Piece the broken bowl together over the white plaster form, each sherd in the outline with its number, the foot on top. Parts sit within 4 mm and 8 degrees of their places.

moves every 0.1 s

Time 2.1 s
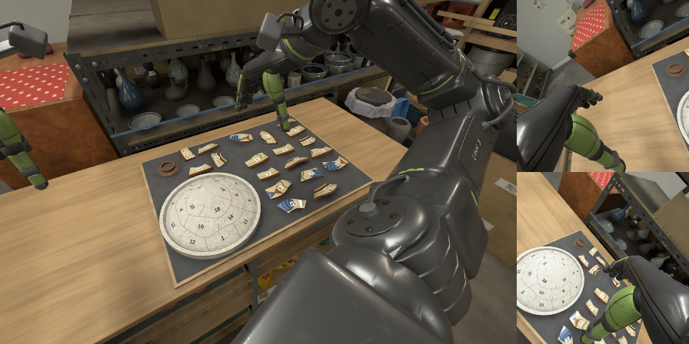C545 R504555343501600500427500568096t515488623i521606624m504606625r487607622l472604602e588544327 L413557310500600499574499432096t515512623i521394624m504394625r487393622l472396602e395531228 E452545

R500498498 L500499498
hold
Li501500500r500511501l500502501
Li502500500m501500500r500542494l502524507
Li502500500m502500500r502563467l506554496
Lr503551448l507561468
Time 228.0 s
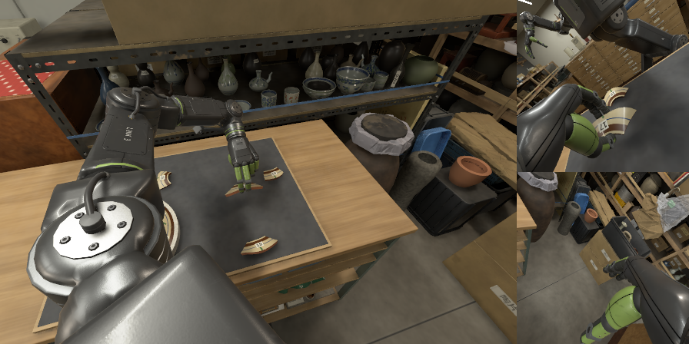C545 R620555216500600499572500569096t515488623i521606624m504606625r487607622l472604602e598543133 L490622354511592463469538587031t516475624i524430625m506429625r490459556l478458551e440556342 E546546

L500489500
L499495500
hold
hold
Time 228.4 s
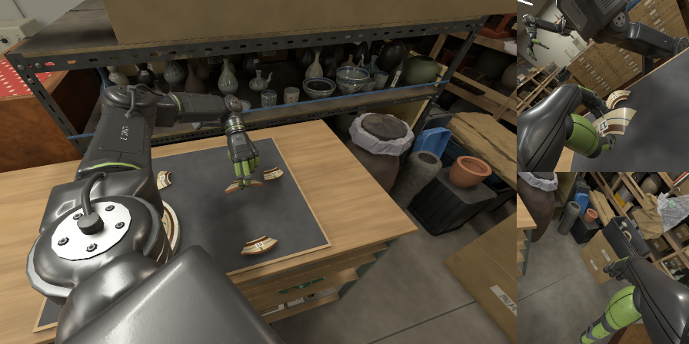C545 R620555216500600499572500569096t515488623i521606624m504606625r487607622l472604602e598543133 L490619354511592463469538587031t515476624i524430625m506429625r490457556l478458551e439555342 E546546

L500499499 B500500501
B502498508
B505495520
B508492535
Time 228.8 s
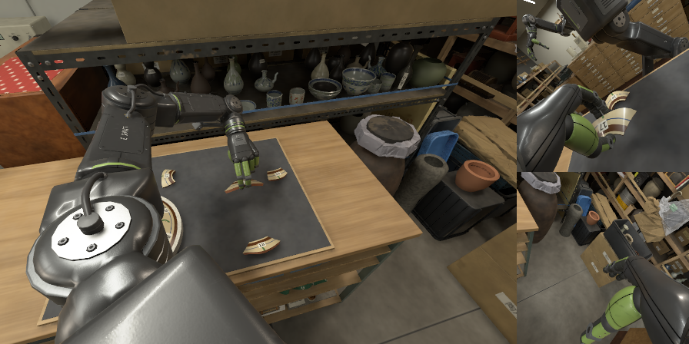C545 R620555216500600499572500569096t515488623i521606624m504606625r487607622l472604602e597543131 L491619354511592463470538587031t515476624i524430625m506429625r490457556l478458551e441555343 E546546

B511490548
B513487558
B515485566
B517484573
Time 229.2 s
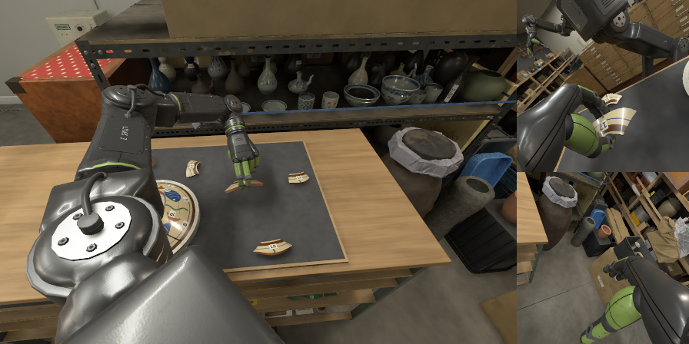C545 R620555216500600499572500569096t515488623i521606624m504606625r487607622l472604602e595543130 L490619354511592463469538587031t515476624i524430625m506429625r490457556l478458551e441555344 E546546

B517485574
B517485573
B516486568
B514486563
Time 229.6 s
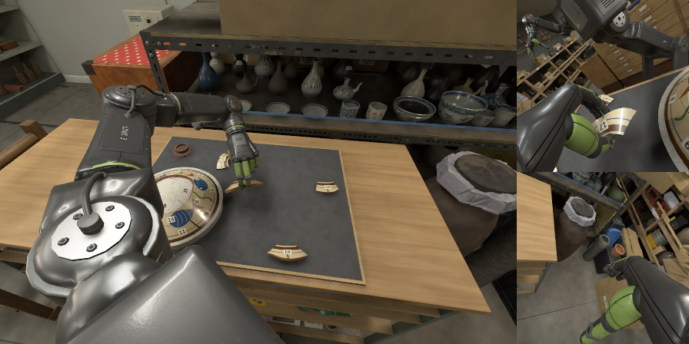C545 R620555216500600499572501569096t515488623i521606624m504606625r487607622l472604602e595543130 L490619354511592463469538587031t515475624i524430625m506429625r490457556l478458551e440555344 E546546

Lt501489498i499504499m500506498 B512489553
B509491540
B506494526
B502497513
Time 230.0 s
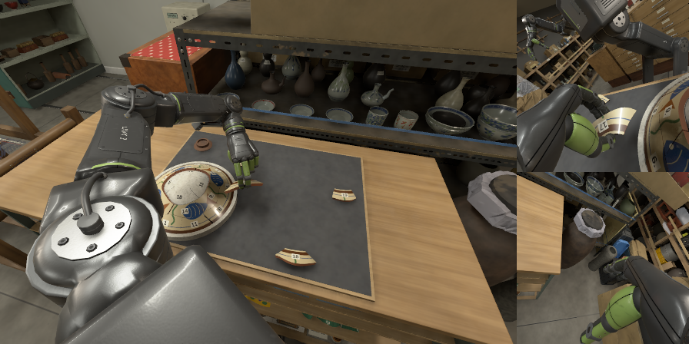C545 R619555216500600499572501569096t515488623i521606624m504606625r487607622l472604602e597543132 L490619354511592463469538587031t515475624i523430625m506429625r490457556l478458551e439555342 E546546

hold
hold
hold
hold
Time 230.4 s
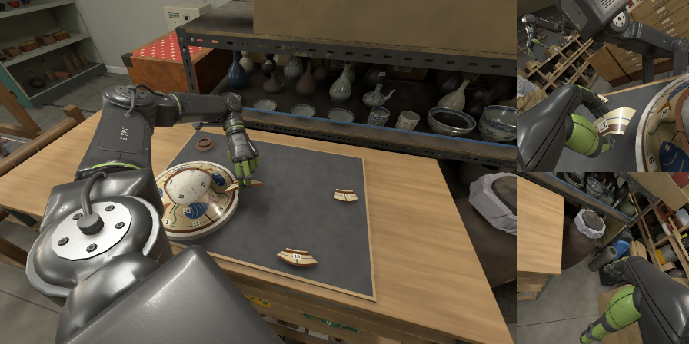C545 R620555216500600499572500569096t515488623i521606624m504606625r487607622l472604602e599543133 L490619354511592463470538587031t515475624i523430625m506429625r490457556l478458551e439555342 E546546

hold
hold
hold
hold
L497498500501496500500
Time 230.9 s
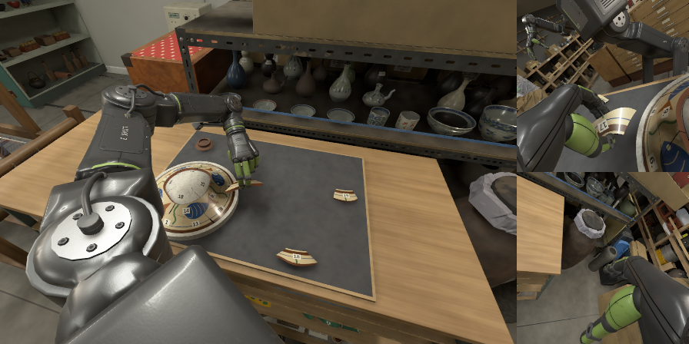C545 R620555216500600499572500569096t515488623i521606624m504606625r487607622l472604602e598543133 L490619354511592463470538587031t515475624i523430625m506429625r490457556l478458551e439555342 E546546

L495498501503490501500
L491497502506480503500
L487496503508473504500
L483494505509469505500
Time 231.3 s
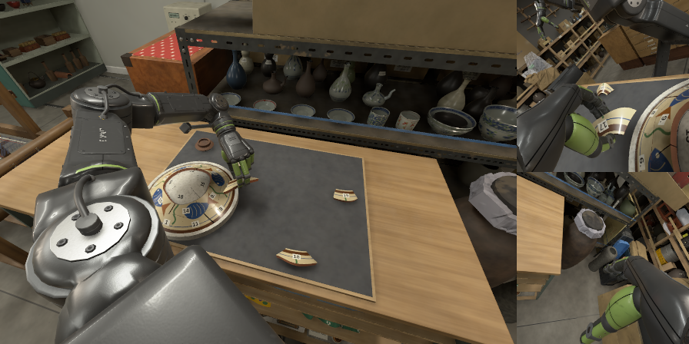C545 R620555216500600499572501569096t515488623i521606624m504606625r487607622l472604602e598543133 L487619355515595474446530579031t515475624i523430625m506429625r490457556l478458551e426553336 E546546

L482493506508468506500
L483493507507468507500
L484493508506469507500
L484493508505468508500
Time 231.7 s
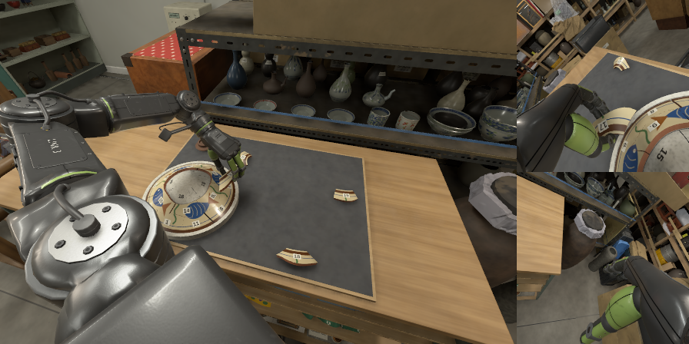C545 R620555216500600499572500569096t515488623i521606624m504606625r487607622l472604602e599543133 L480617360514599492413516547031t515475624i523430625m506429625r490457556l478458551e410551323 E546546

L484493508504468509500e476499471
L485493509503469510500e481500475
L485493509502468510500
L485493509500468510500
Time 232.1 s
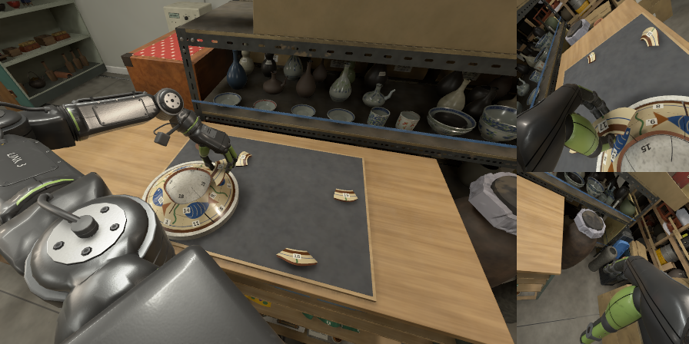C545 R620555216500600499572500569096t515488623i521606624m504606625r487607622l472604602e599544133 L473614364501600501400501502031t515475624i523430625m506429625r490457556l478458551e401550312 E546546

L485494510499468510500
L485494510498468510500
L484494511497468510500
L484495511496468509500
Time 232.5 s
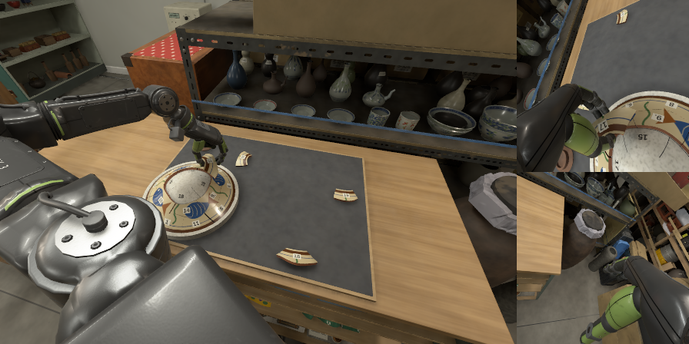C545 R620555216500600499572500569096t515488623i521606624m504606625r487607622l472604602e599544133 L465612368487599495411486457031t515475624i523430625m506429625r490457556l478458551e399546309 E546546

L484496511495468509500e502498504
L484497511494468508500e504501507
L483498511493468507500
L482501510492468506500
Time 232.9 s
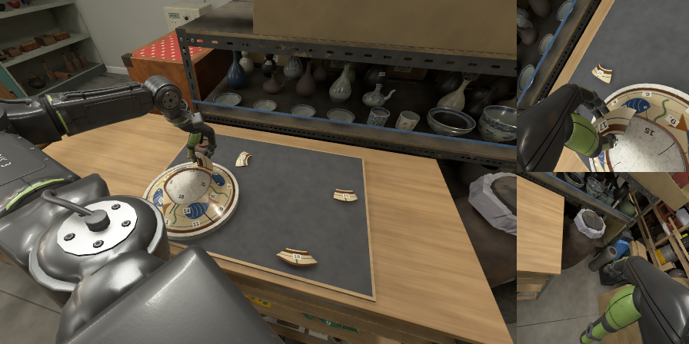C545 R620555216500600499572500569096t515488623i521606624m504606625r487607622l472604602e598543133 L458611372481596478442471424031t515475624i523430625m506429625r490457556l478458551e400546311 E546546

L482504509491468506500
L486508505491468505500
L491511502491470503500
L495509500493477502500
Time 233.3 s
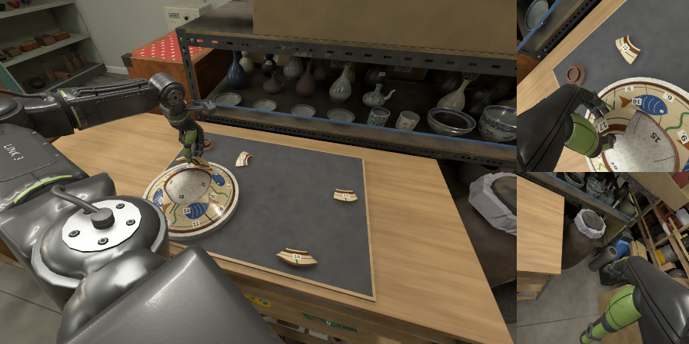C545 R620555216500600499572500569096t515488623i521606624m504606625r487607622l472604602e598543132 L451614374490590458484457411031t515475624i523430625m506429625r490457556l478458551e403546315 E546546

L498505500496486501500
L500502499498494500500
L500500499499498500500t499489498
hold
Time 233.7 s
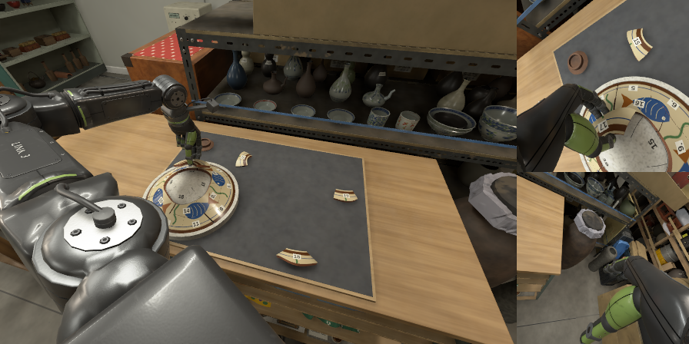C545 R620555216500600499572500569096t515488623i521606624m504606625r487607622l472604602e598543132 L451616374495588453497453412031t515475624i523430625m506429625r490457556l478458551e404546317 E546546

hold
L501503497500501501500
L501507494
L501508494500501501500
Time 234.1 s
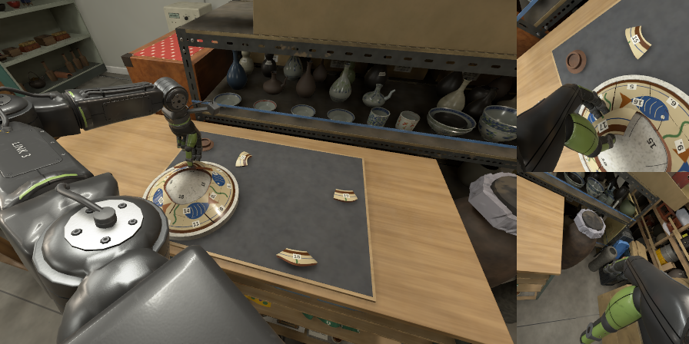C545 R620555216500600499572500569096t515488623i521606624m504606625r487607622l472604602e598543132 L451618373494588453496453412031t514475624i523430625m506429625r490457556l478458551e404546317 E546546

L501507495500501501500
L501505496
L501503497
hold
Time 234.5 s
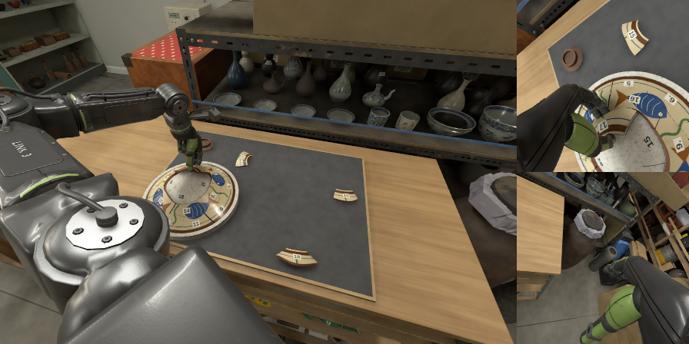C545 R620555216500600499572500569096t515488623i521606624m504606625r487607622l472604602e598543132 L451620371493588453496453412031t514475624i523430625m506429625r490457556l478458551e404546317 E546546

hold
hold
Lt500495499i500502500m500503499
Lt500499500i500501500m500501500
L500498500t500502500i500498500m500498500
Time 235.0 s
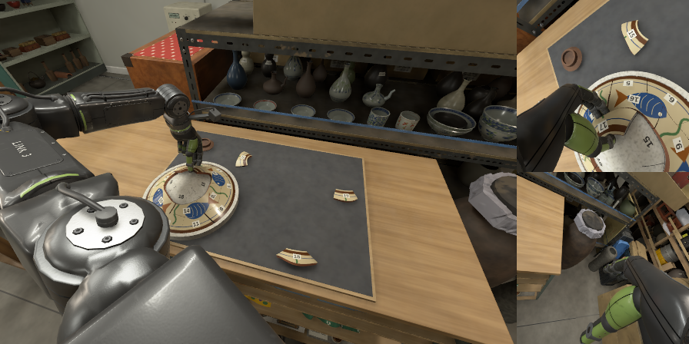C545 R620555216500600499572500569096t515488623i521606624m504606625r487607622l472604602e598543132 L451620371493588453496453412033t514476625i523429625m506429625r490457556l478458551e404546317 E546546

Lt500504500i500496500m500496500
Lt500507500i500493500m500494500r500501502l500501501
Li500495500m500496500r500503503l501503503
Li500498500r500502506l500501504
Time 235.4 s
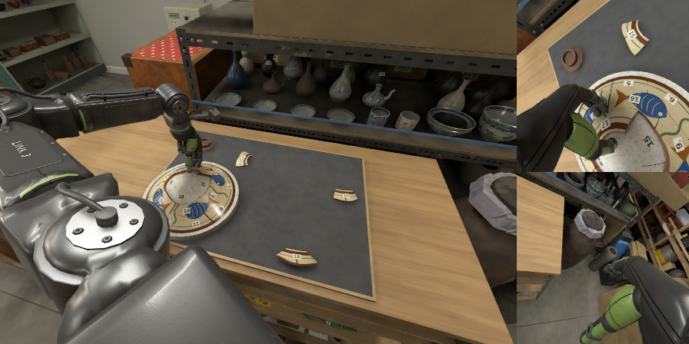C545 R620555216500600499572500569096t515488623i521606624m504606625r487607622l472604602e598543132 L451620371493588453496453412045t514483625i523423625m506423625r490459558l478460553e404546316 E546546

Lr500501504l500501503
Lt501500500l500499504
L501499501r500500502l501501504
L501497502l501501504
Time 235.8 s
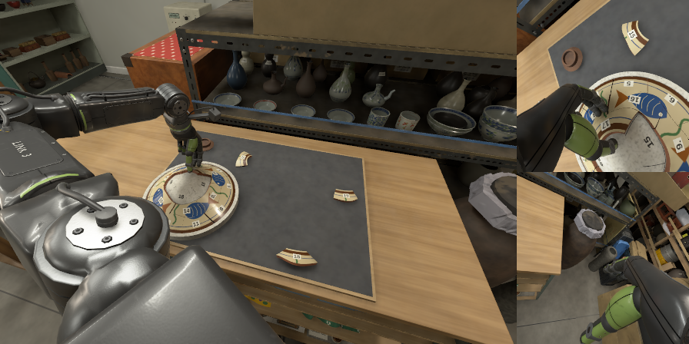C545 R620555216500600499572500569096t515488623i521606624m504606625r487607622l472604602e598543132 L451620372493588453496453412045t515483625i523423625m506423625r490460562l479461558e404546317 E546546

L501495502r500500502
L501492504r500500502
L501488507r500500502
L501485509r500500502
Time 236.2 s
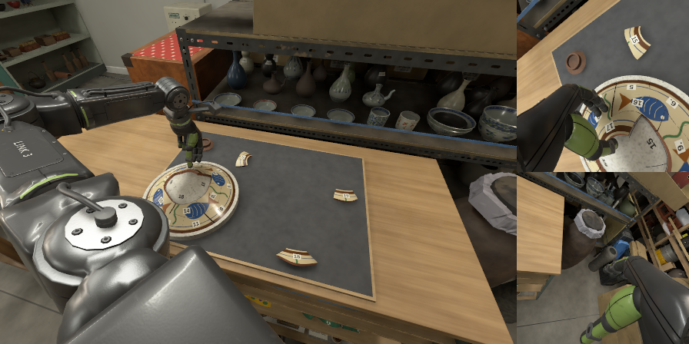C545 R620555216500600499572500569096t515488623i521606624m504606625r487607622l472604602e598543132 L451616374493588453496453412045t515483625i523423625m506423625r490460565l479461559e405546317 E546546

L501484509
L502488507
hold
hold
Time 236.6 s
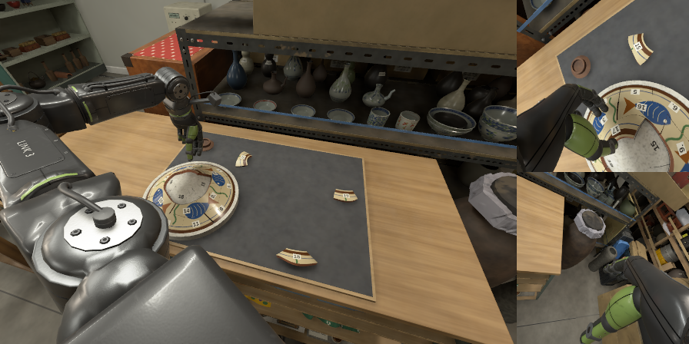C545 R620555216500600499572500569096t515488623i521606624m504606625r487607622l472604602e598543132 L452612377493588453496453412045t515483625i523423625m506423625r490460566l479461559e406547319 E546546

L500499500
hold
L500497500501498500500t500501500i500499500m500499500
L501493500503495500500
L505488502505488500500
L511484506508479500500
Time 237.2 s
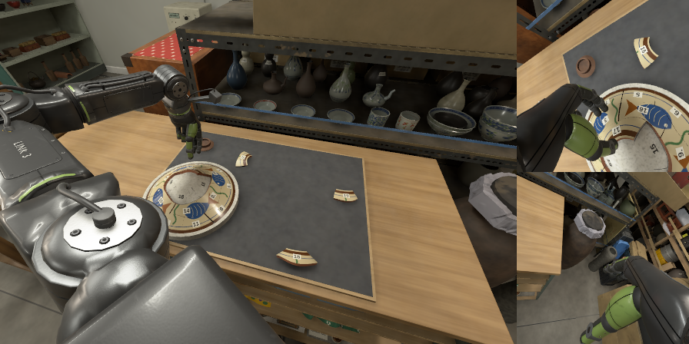C545 R620555216500600499572500569096t515488623i521606624m504606625r487607622l472604602e598543132 L453610377497590456504456410047t515484625i523423625m506422625r490460566l479461559e405546318 E546546

L519486512510474500500
L527492517511473501500
L532499519510472502500
L533505520510472503500
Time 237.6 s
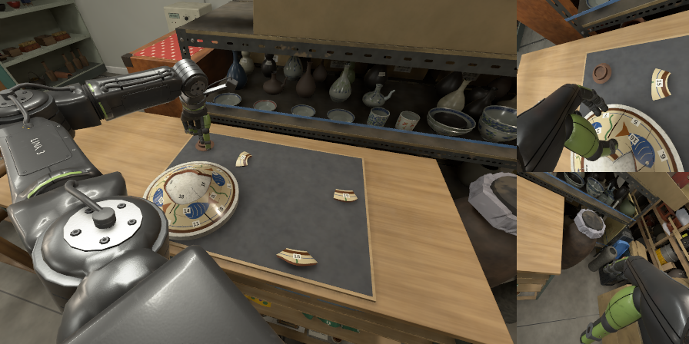C545 R620555216500600499572500569096t515488623i521606624m504606625r487607622l472604602e598543133 L464607384510596472540470413047t515484625i523422625m506422625r490460566l479461559e411548325 E546546

L532509520510472505500
L532511519510472506500
L532514519509472506500e546513530
Re502503501 L531517518508472507500
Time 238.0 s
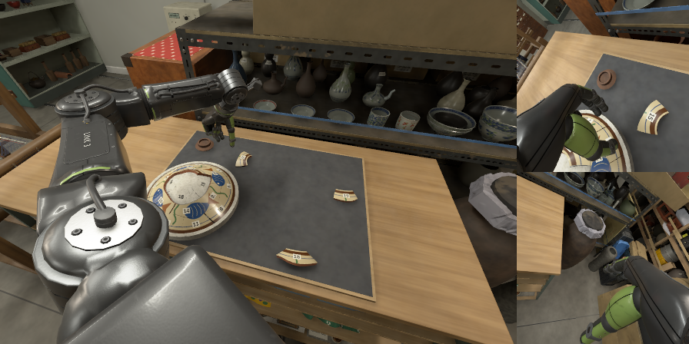C545 R620555216500600499572500569096t515488623i521606624m504606625r487607622l472604602e598543132 L477612393510599490574486434047t515484625i523422625m506422625r490460566l479461559e428555337 E546546

L528516517507472508500
L524518514506472509500
L518515510505477508500
L511510505503485505500
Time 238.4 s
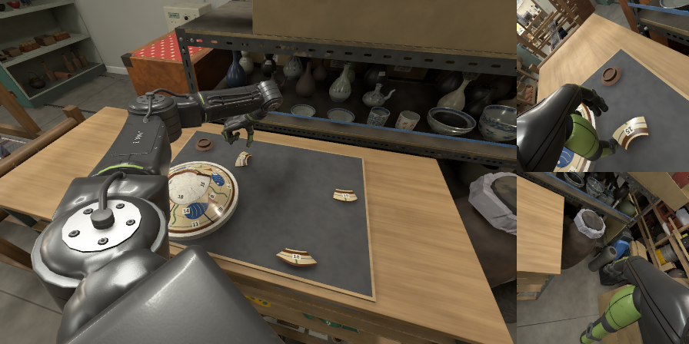C545 R620555216500600499572500569096t515488623i521606624m504606625r487607622l472604602e598544133 L487620400499600501594502467047t515484625i523422625m506422625r490460566l479461559e451561345 E546546

L505505502502491503500
hold
L499500500
hold
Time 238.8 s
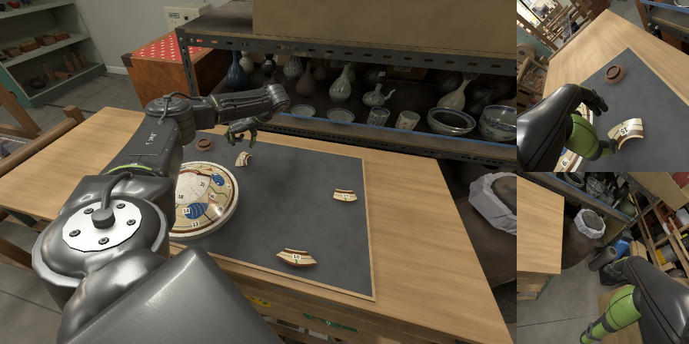C545 R620555216500600499572500569096t515488623i521606624m504606625r487607622l472604602e598544133 L488621401496600503597505475047t515484625i523422625m506422625r490460566l479461559e456562346 E546546

hold
L500507500
L499515500
L498522500500500499500
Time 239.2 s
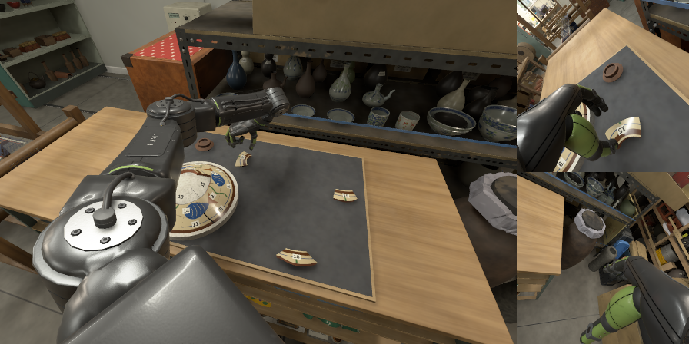C545 R620555216500600499572500569096t515488623i521606624m504606625r487607622l472604602e598544133 L488625401496600503597505474047t515484625i523422625m506422625r490460566l479461559e457564346 E546546

L498526501
L498526500
L499523500
L499515500
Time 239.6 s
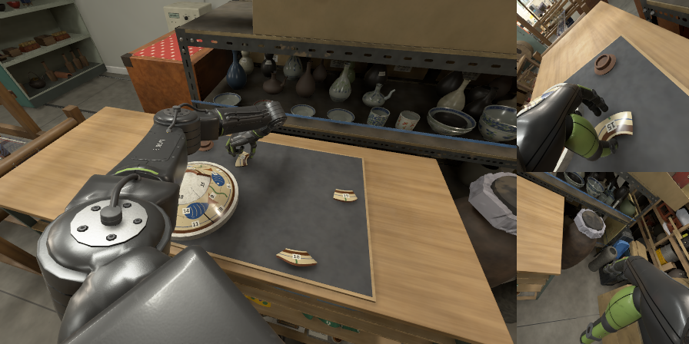C545 R620555216500600499572500569096t515488623i521606624m504606625r487607622l472604602e598544133 L488636402496600503597504474047t515484625i523422625m506422625r490460566l479461559e459568345 E546546

L499510500t500493500i500505500m500506500
L499505499t500497500i501500500m500501500
Lt500493499i500502500m500503499r500500499l500500499
Lt500495500i500504500m500505500r500500501l500499500
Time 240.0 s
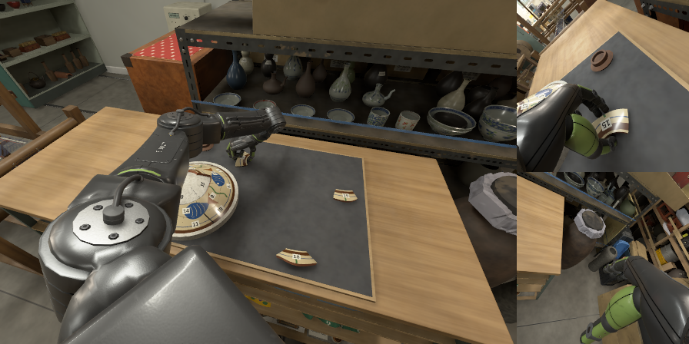C545 R620555216500600499572500569096t515488623i521606624m504606625r487607622l472604602e598544133 L488639402496600503597504475040t515480625i524424625m506425625r490460566l479461559e459570345 E546546

L500499500i500508500m500505500
Lt500497500i500504500m500504500r500500501l500500501
Lt500501500i500504500m500499500
Lt500496499i500501500m500502500r500500499
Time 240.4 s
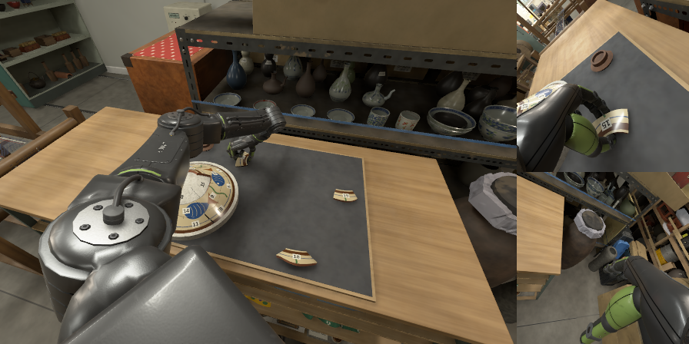C545 R620555216500600499572500569096t515488623i521606624m504606625r487607622l472604602e598544133 L488639402496600503597504475033t515477625i524429625m506428625r490460567l479461560e460570345 E546546

Lt501491498i499503499m500504499r500500497l500500498
Lt501487497i499504499m500506498l501500497
L499495499r500500497
L499490499i500505499r500500497l501499497e496492501
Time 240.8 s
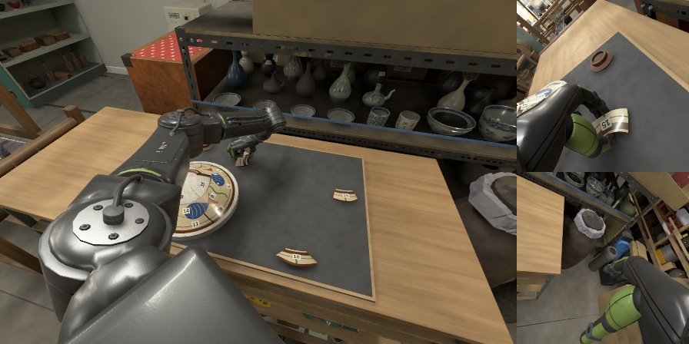C545 R620555216500600499572501569096t515488623i521606624m504606625r487607622l472604602e598544133 L488639402496600503597504474031t515475624i523429625m506429625r490460563l479461557e460570345 E546546

Re499499500 L499484499r500500497
L499480499500501500500r500500497l500500498
L499481499500505499500r500500497l500500498
L498484498500510498500
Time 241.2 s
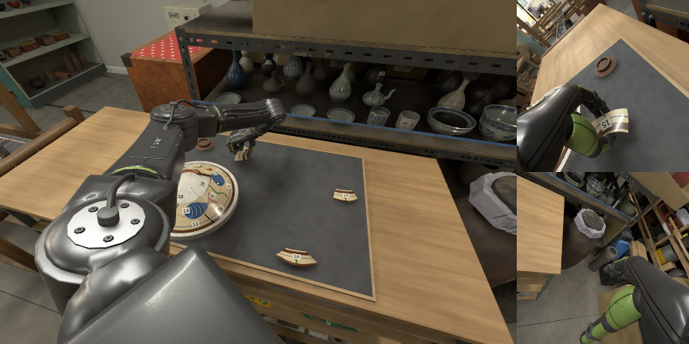C545 R620555216500600499572501569096t515488623i521606624m504606625r487607622l472604602e598543132 L488631402497600503596504471031t515475624i524430625m507429625r491460560l479460555e457565345 E546546

L496483494499519497500r500499497l500499498
L495480491498527496500
L493480488497531496500
L492481485496531496500r499499499l500499498
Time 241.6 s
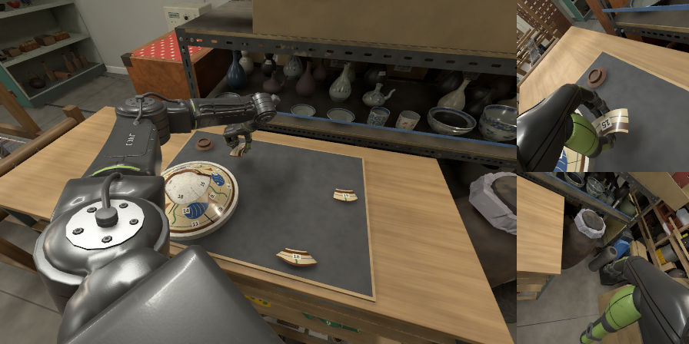C545 R620555216500600499572500569096t515488623i521606624m504606625r487607622l472604602e598543132 L486624398503600500580498439031t515475624i524430625m507429625r491459557l479459553e441560342 E546546

L492483484496531496500
L493485483496532497500
L493487482495532498500r500499499
L492487481494531498500
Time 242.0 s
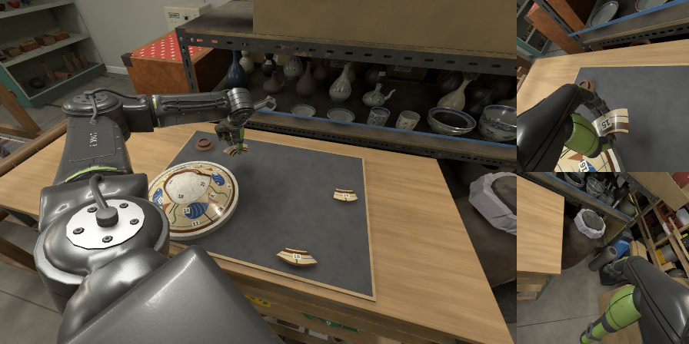C545 R620555216500600499572500569096t515488623i521606624m504606625r487607622l472604602e598543133 L483618391505599491543490410031t515475624i524430625m507429625r490458556l478459551e425555335 E546546

L492488481494531498500
L492489481495532499500
L492490480495532500500
L492491480494532501500
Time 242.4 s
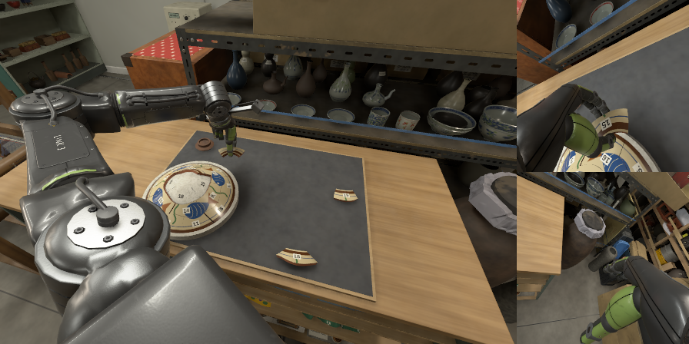C545 R620555216500600499572500569096t515488623i521606624m504606625r487607622l472604602e598543133 L480613382500598481498481402031t515475624i524430625m507429625r490458556l478459551e414550327 E546546

L492492480494532502500
L492493479495532502500
L492494478495532503500
L492494478495532503500e490499491
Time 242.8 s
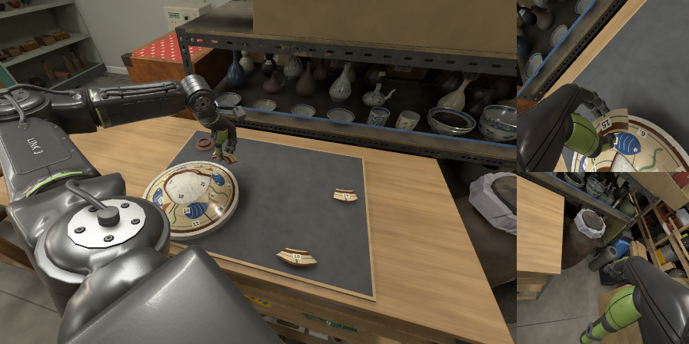C545 R620555216500600499572500569096t515488623i521606624m504606625r487607622l472604602e598543133 L476611373487596477455473415031t515475624i524430625m507429625r490458556l478459551e408547321 E546546

L492496479495532504500
L492497478496532504500
L491499478497532505500
L490500478497532505500
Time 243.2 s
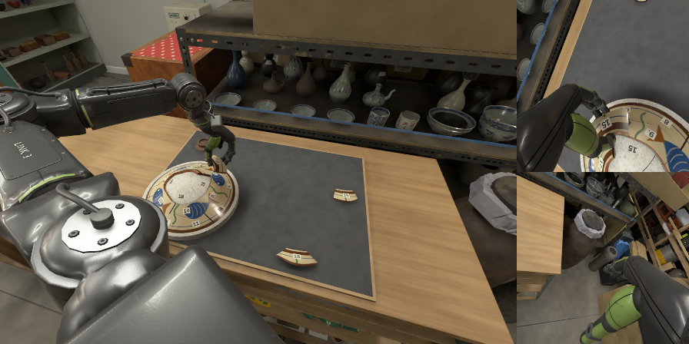C545 R620555216500600499572500569096t515488623i521606624m504606625r487607622l472604602e598543133 L472609364471594481423466446031t515475624i524430625m507429625r490458556l478459551e405547318 E546546

L490504479497531505500
L490508480498531505500
L491511485499532506500
L493512489500531506500
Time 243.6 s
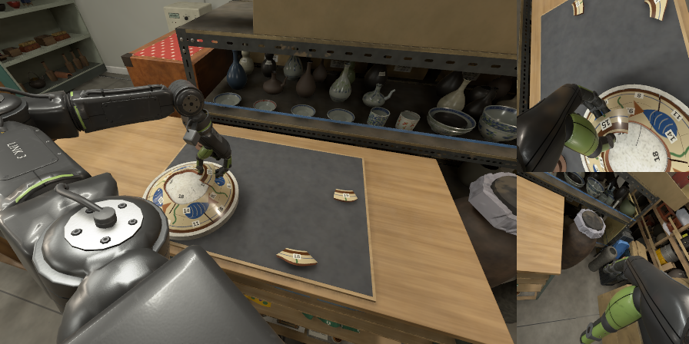C545 R620555216500600499572500569096t515488623i521606624m504606625r487607622l472604602e598543133 L467613357458591496410458487031t515475624i524430625m507429625r490458556l478459551e404546317 E546546

L496510494500523504500
L498506498500514503500
hold
L500500500500502500500
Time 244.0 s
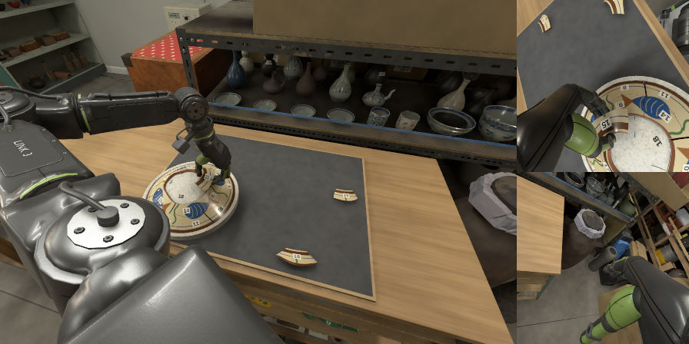C545 R620555216500600499572500569096t515488623i521606624m504606625r487607622l472604602e598543133 L465616355454589506412454509031t515475624i524430625m507429625r490458556l478459551e405546318 E546546

hold
hold
L497504500
L494508501499499500500
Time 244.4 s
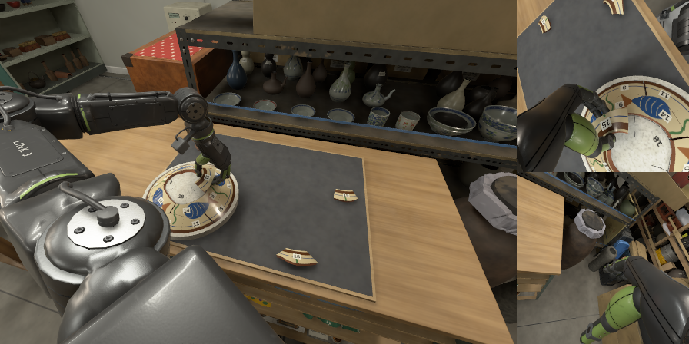C545 R620555216500600499572500569096t515488623i521606624m504606625r487607622l472604602e598543133 L465616356455589507411454509031t515475624i524430625m507429625r490458556l478459551e405546318 E546546

L494508501
L495507501
L497505501
L498502500
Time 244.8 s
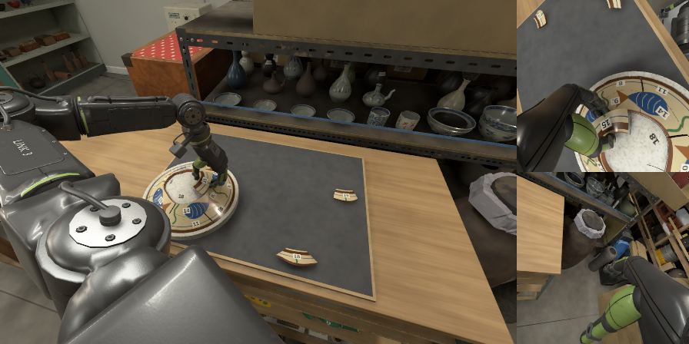C545 R620555216500600499572500569096t515488623i521606624m504606625r487607622l472604602e598543133 L463620356455589505411455509031t515475624i524430625m507429625r490458556l478459551e405545317 E546546

L500500500
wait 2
L500499500
Lt501492499i499504499m500504499
Lt500497500i500501500m500502500
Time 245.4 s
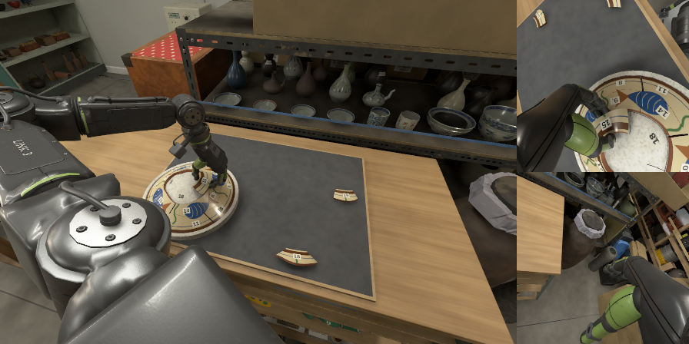C545 R620555216500600499572500569096t515488623i521606624m504606625r487607622l472604602e598543133 L462620356455589505411455509031t515475624i524430625m507429625r490458556l478459551e405545317 E546546

Lt500501500i500499500m500499500
Lt500503500i500497500m500497500
Lt500505500i500495500m500495500
Lt500506500i500495500m500494500r500500503l500500503
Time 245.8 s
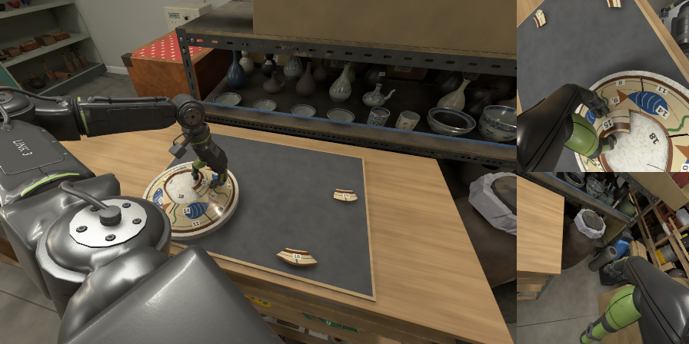C545 R620555216500600499572500569096t515488623i521606624m504606625r487607622l472604602e598543133 L462620356455589505411455509037t515478624i524426625m507426625r490458556l478459551e405545317 E546546

Lm500497500r500501504l500501503
Lr500502507l501502506
Lr500500504l500501503
L501498500r500500504
